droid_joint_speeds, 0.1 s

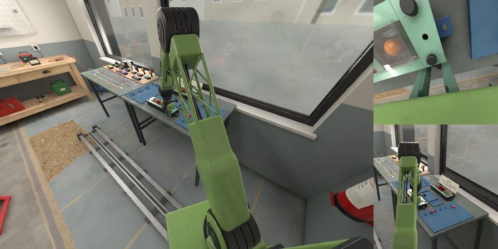R joints -7 40 105 0 35 65, 837 90 832, 0 0 -100, -85 -52 0, 24. Torso joints 546. Base. Head -16 42. Camera 20 172 1474, 71 -20 -67, -28 -96 0

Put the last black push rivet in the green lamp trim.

[0.00, -0.16, 0.19, 0.00, -0.03, 0.00, 0.84, 0.000, 0.000, 0.000, 0.00, 0.00, 0.00]
